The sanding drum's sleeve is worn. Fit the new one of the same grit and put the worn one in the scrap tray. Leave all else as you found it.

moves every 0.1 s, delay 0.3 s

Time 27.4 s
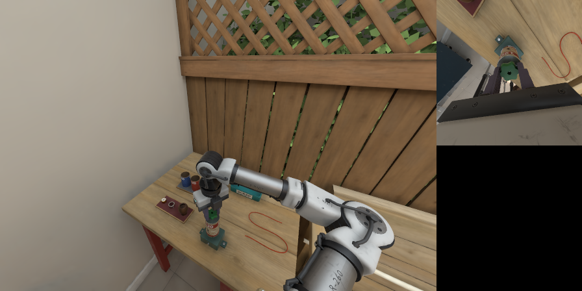C530 R496625333500600500583500556035e577580296

hold
R500497500500501500518
hold
hold
hold
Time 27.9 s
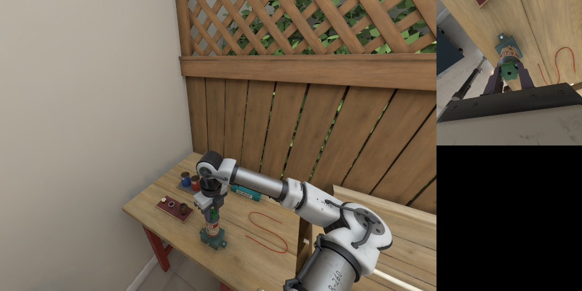C530 R496625333500600500573500569035e577582296

hold
hold
hold
hold
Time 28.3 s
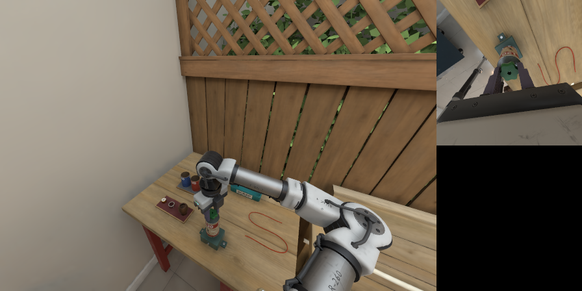C530 R496625333500600500573500568035e577582296

R500500500500502501500
R500501499500516501500
R500501499500533500500
R500501500499546500500
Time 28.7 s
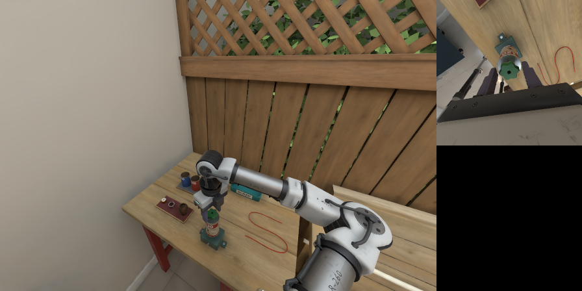C530 R496624333500600500573499568053e577581296

R500501500499554500500
R500502500500557500500
R500501500500558500500
R500500500500558500500
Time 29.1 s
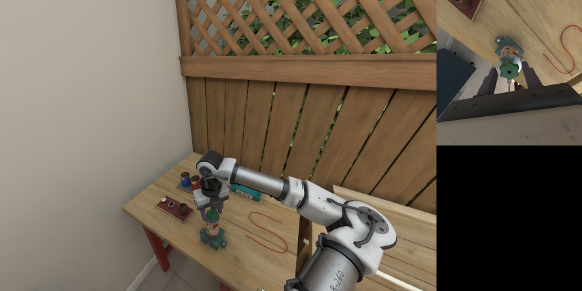C530 R496624333500600500594500533053e577579296

R500500500500558500500e500490498
R500500500500558500500
R500500500500558500500
R500500501500558500500
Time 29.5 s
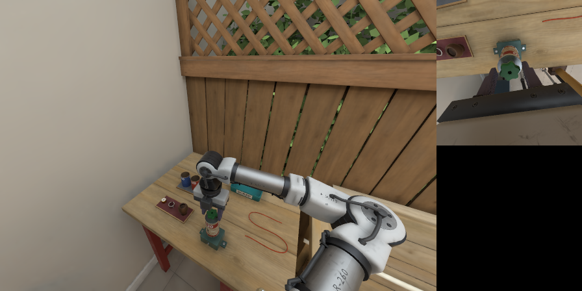C530 R496625333500600500588500452053e577574295

R500500500500558500500
R500500500500559501500
R500499500500558501500
R500499500500558500500
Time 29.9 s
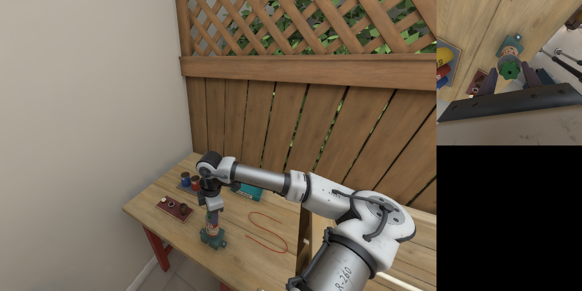C530 R496625333500600500523500403053e577568294

R500500500500558500500
R500500500500558500500
R500500500500558500500
R500500500500558500500e500499500
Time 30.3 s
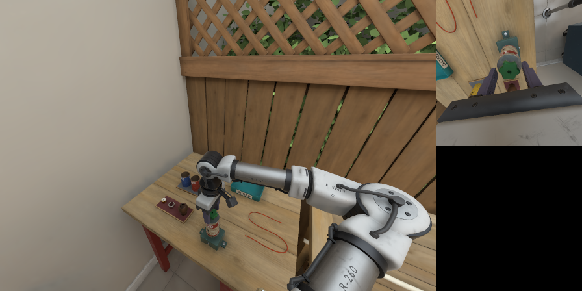C530 R496625333500600500442500419053e576561292

R500500500500558500500
R500500500500558500500e500501500
R500500500500559500500e501503500
R500500500500558500500
